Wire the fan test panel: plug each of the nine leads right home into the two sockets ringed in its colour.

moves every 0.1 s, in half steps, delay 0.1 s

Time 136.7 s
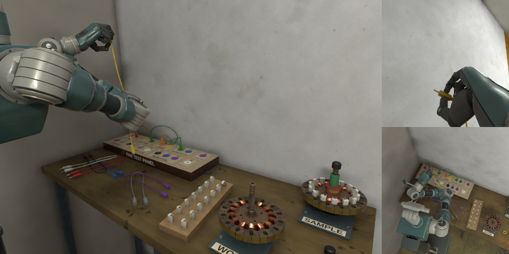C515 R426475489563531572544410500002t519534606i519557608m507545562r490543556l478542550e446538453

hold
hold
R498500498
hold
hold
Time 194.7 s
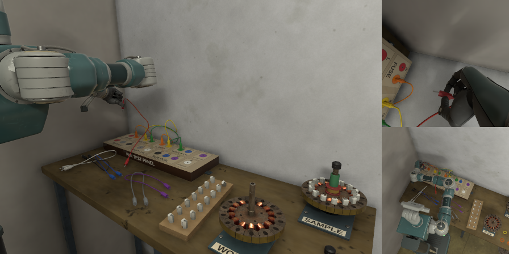C515 R414551548576554537456499590001t517535606i519557608m506545563r490543556l478542551e452511459

R501574564509494489500e450604494
R502574551509496491500e449594490
R500572532507496493500e455568491
R500566518505496494500e464546494
R499556508e473540491
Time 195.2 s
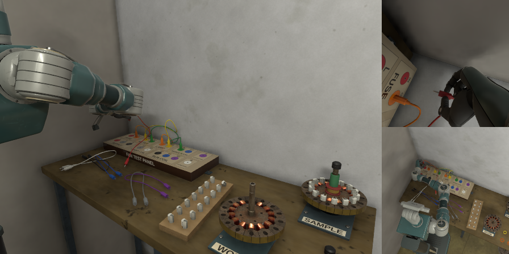C515 R415570562579544543453497588001t517535606i519557608m506545563r490543556l478542551e440531458

R498544502t502508496i502491495e477538489
R500524498t501505498i501495497e487524492
Rt501504498i500496498
R500500498
hold
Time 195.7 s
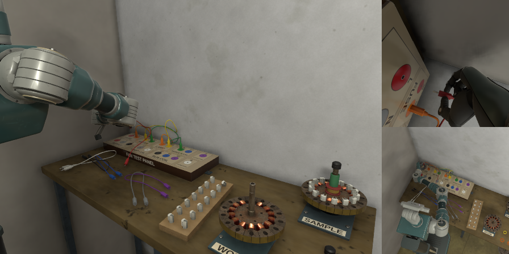C515 R415578563579543544453497588002t517535606i518558608m506545563r490543556l478542551e437536456

hold
R498510498498500504500
R498522498495500508500
R498528498495500509500
R498526498497500508500
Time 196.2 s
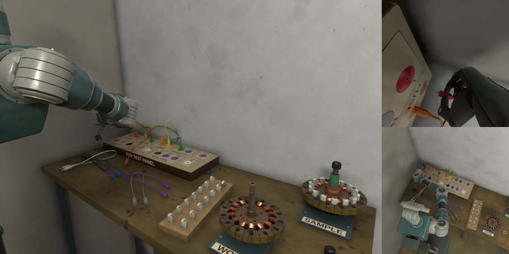C515 R415581563577547543453497588002t517535606i518558608m506545563r490543556l478542551e437538456

R500520498
R500514498500500502500
R498512496498500504500
R496510496498500504500
R498506496498500504500
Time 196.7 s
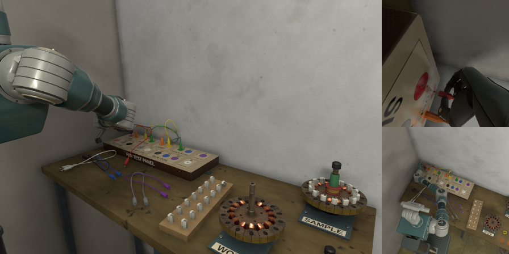C515 R415586563575551542453497588002t517535606i518558608m506545563r490543556l478542551e435539455

Rt501505498i501495497
R500502498t501506498i501493497
Rt502507497i502492496
Rt502508496
Rt502512494i502489494
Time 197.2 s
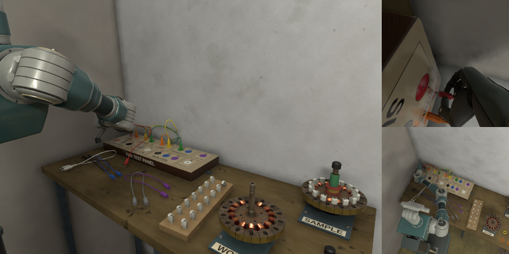C515 R415587563574552542453497588001t517535606i519557608m506545563r490543556l478542551e435539455

R501506494t503519489i503482488m500500501r500500501l501500501
R501510492t504524485i505478484
R501514492r500501500
R501516492t504524484i505477483m500500499l500500499
R501520492r500500499
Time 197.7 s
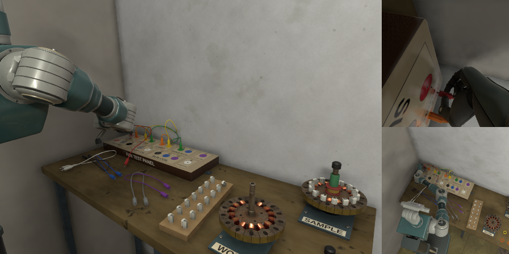C515 R415588562574552542453496588000t517536606i518558608m506545564r490543557l478542552e435540455

R501524492i506476482
R501524492
R501524490
hold
R501522492
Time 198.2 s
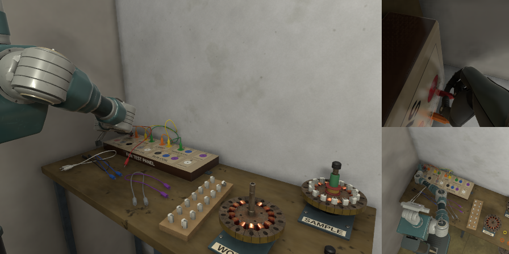C515 R415590562574552542453496588000t516537605i518558609m506545563r490543556l478542551e435541454

R501516494
R501510494
R498502496
R498498498
hold
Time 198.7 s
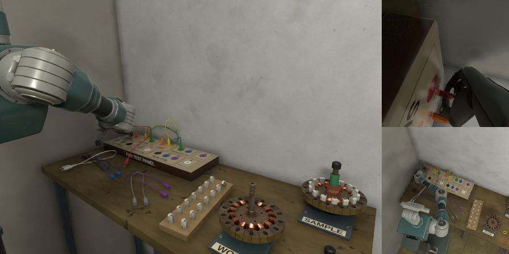C515 R415590562574552542453496588000t516537606i518558608m506545563r490543556l478542551e435541454

hold
R498502496
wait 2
Rt502513492i503486492
Rt500499500i500499500
Ri500501500
Rt500498500i500501500
Ri500502499
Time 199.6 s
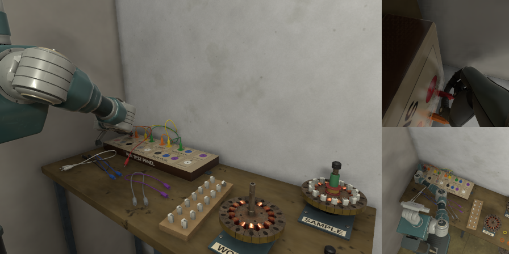C515 R415590562574552542453497588002t516535606i518560609m506545563r490543556l478542551e435541454

Rt501497500i500502499
Rt500493500i499507499m500499504r500499502l500499503
Rt500494500m500498507r500498506
Rt500496500i499504500m500498508r500499505l501498506
Rm500500506l501499504
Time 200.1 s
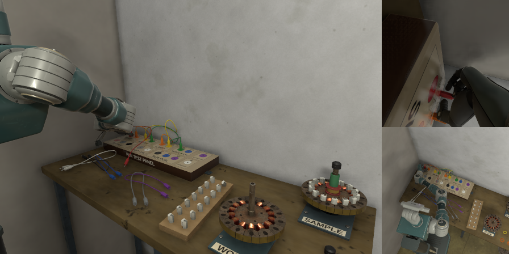C515 R415590562575552542453497588012t517528606i517567608m506543569r490541561l478540554e435541454

Rm500501505r500498503l500500503
R498496498t501500500r500498503l500500502
R494494495r500499503
R489494491
R479486488r500501502l501500501
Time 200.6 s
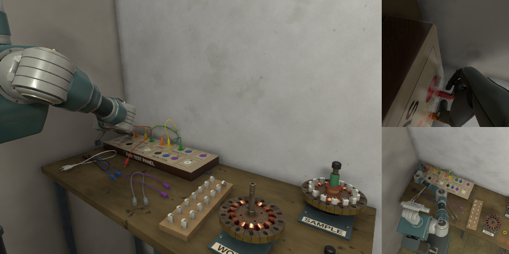C515 R414589561574552542453497588012t517528606i517567608m506544574r490540565l478540558e435541454

R472474483500500502500
R472452485497500508500e515480508
R483430488492500513500l500499501
R491424493492500513500
R494438495493500509500
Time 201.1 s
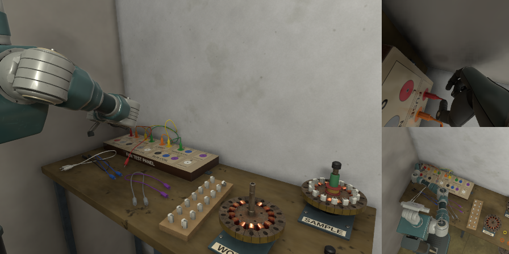C515 R408576558570559540453497588012t518528606i517567608m506544574r490540566l479539560e440536456

R497460494493498507500
R502482486493494507500e528482501
R509496473489488509500e547484493
R514500461483482512500
R520498452478478514500
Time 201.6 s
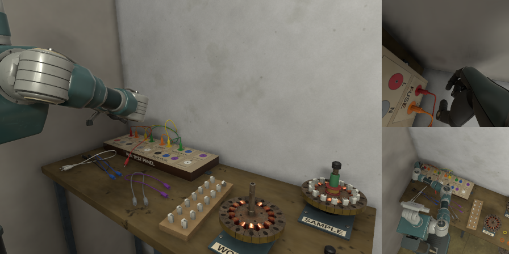C515 R409571553561569539446501584012t518528606i517567608m506544574r490540566l479539560e450532454

R520498446476476515500
R518500444476476515500
R519500442474476515500
R521500438472476517500
R522500434474474517500
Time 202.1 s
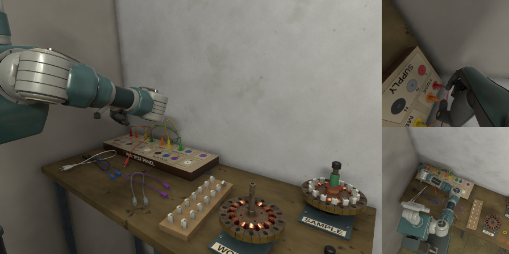C515 R414571538542584534427508568012t518528606i517567608m506544574r490540566l479539560e467530446

R522502432474474517500
R524500434474474515500
R524500434472476515500
R522500434472476517500
R520502432474474517500
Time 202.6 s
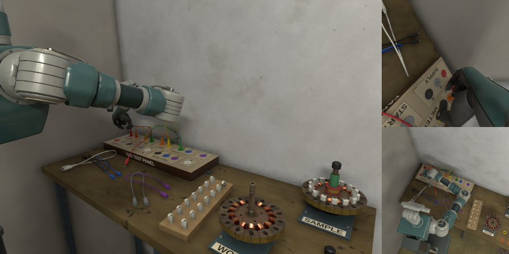C515 R419571520521595521412509547012t518528606i517567608m506544574r490540566l479539560e480528436

R522502432474474515500
R522502432472476515500
R522502434472476515500
R521512438474476515500
R518530446476478513500e506514483
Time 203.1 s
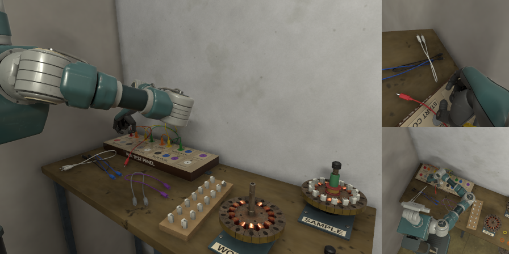C515 R425572501504600502403504524012t518528606i517567608m506544574r490540566l479539560e486530427

R510548461481482510500e499518488
R502560480487490505500
R499562494494494501500
R498554498496496502500
R498536498
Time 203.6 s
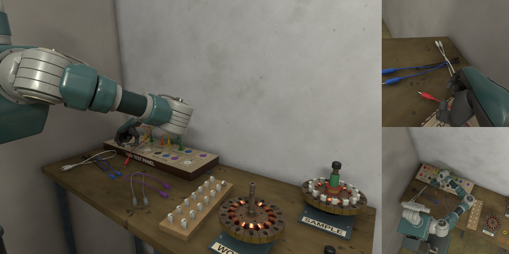C515 R427587496499600492401500514012t518528606i517567608m506544574r490540566l479539560e484536426

R496516498
hold
R498500500
hold
R497502494500502500500
R492508479502504500500
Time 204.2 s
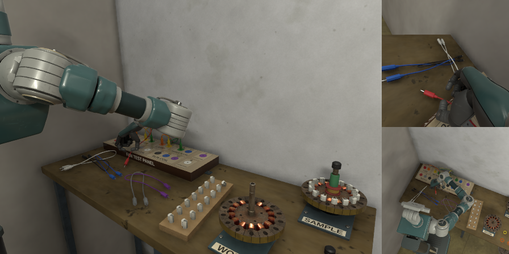C515 R427589496499600492401500514012t518528606i517567608m506544574r490540566l479539560e483537426

R492516465502506498500
R491522457502508498500
R490526465502508500500
R494530483
R498528500
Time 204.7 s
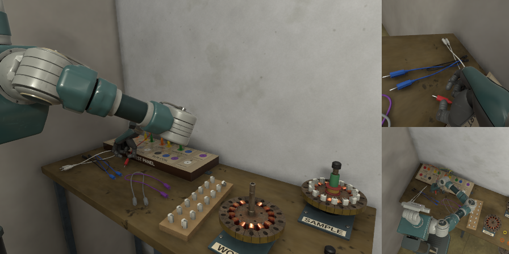C515 R425595487499600493402500520012t518528606i517567608m506544574r490540566l479539560e487540417

R499522508
R499518508
R499518508
R497512506
R498506502
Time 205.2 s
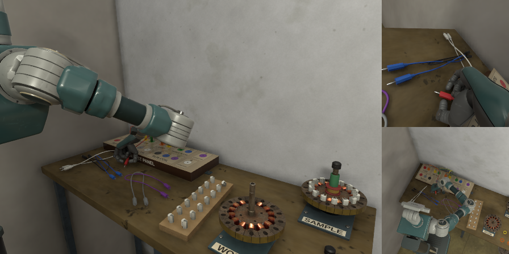C515 R425601490499600493402500520012t518528606i517567608m506544574r490540566l479539560e484543419

hold
Rl500501500
hold
hold
hold
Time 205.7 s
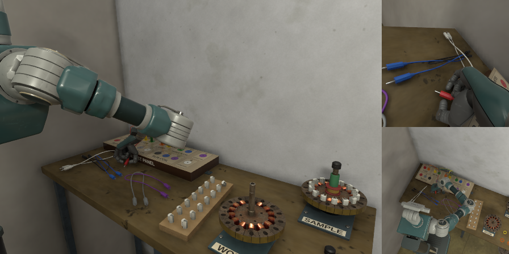C515 R425601490499600493402500520012t518528606i517567608m506544574r490540566l479540559e484543419

R498498500t500503500i501496499
R498498502t500505501i501495500
Rt500504500i501495500
R498500502i500495500
Rt500501500i500495500
Rt500501500i501495500
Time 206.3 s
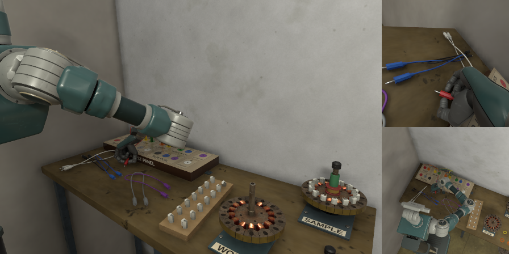C515 R425601490499600493402500520004t518532606i518560608m507544574r490540566l479540559e484543419

Rt500503500i501495500l500499500
Rt500501500i500499500
Rt500502499i500497498m500500499r500500499
Rt501504498i501495497m500500497r500500497l500500497
Rl501500497
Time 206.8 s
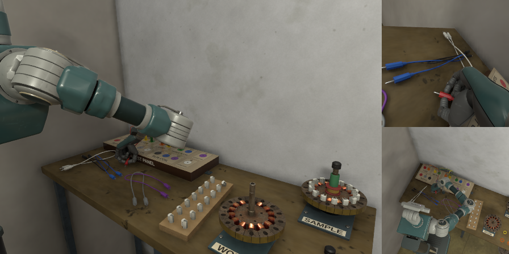C515 R425601490499600493402500519002t517533607i518557608m507544573r490540566l479539559e484543419

R498492500m500500497r500500497e504490502
R498486498t500504498m500500497r500500497l500500498
R498482498m500500497l500500498
R496480498m500500497r500500497l500500498
R496476500m500500497r500500497l500501498
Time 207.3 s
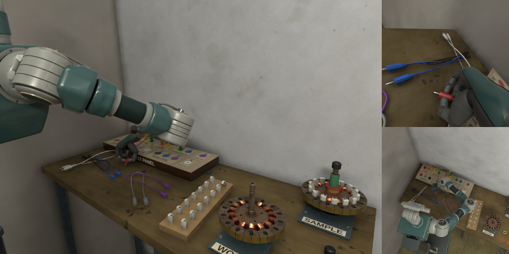C515 R426598490499600493402500520001t518534606i519557608m507544568r490540561l479539555e485540419

R498476500
R498476500m500501498r500501498l500501498
R496476500
hold
R498494500m500500499r499501499l500501499
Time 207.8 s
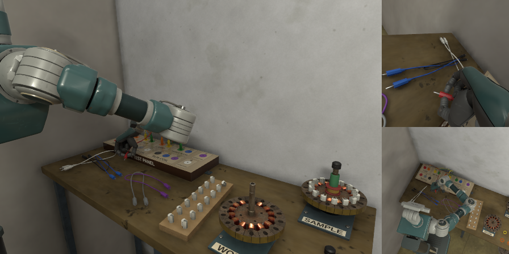C515 R425592490499600493402500520002t518534606i519557608m507545565r490541558l479540553e486539419

hold
hold
R498480500t500505498i500494497r500501500
R498458500t500508496i501491495l500500501
R496428500t501511495i502489494l501500500
R496410502502502498500m500500499r500501499
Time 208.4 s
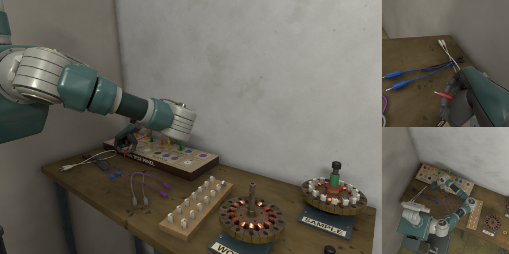C515 R425586490499600493402500519001t517534606i518556608m507545564r490542557l478541552e488535420

R493408511508502497500i502489494l500500499e515458512
R485422523514504498500t501510495i502490494e508464515
R476452538523508497500t500506497i501493496m500501499r500500499l500501499e500478514
R470480549531510493500t500505498i501494497e492496513
R466496553535510492500e488506513
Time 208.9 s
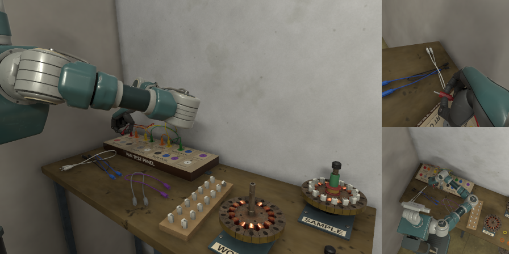C515 R423567495501600504403500523001t518534606i518556608m507545563r490543556l478542551e490528423

R468498555537510492500t501506497
R467500557537510492500t501508496i502492495
R467502557537512490500t501509496i502491495
R466500554537512490500t501510495i502490494
R466498554536510488500t501511494i502489493
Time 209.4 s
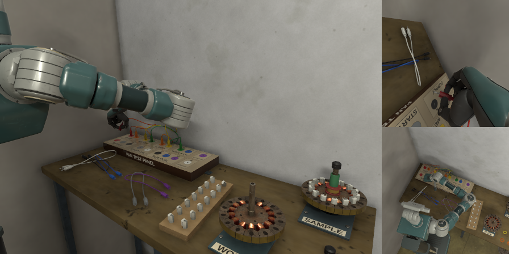C515 R415567513512592538406499534002t518534606i519556608m507546563r490543556l478542551e484531429

R466498554536510488500
R466500554536512488500
R468500555536512486500
R468500555536512486500
R466500554536512484500
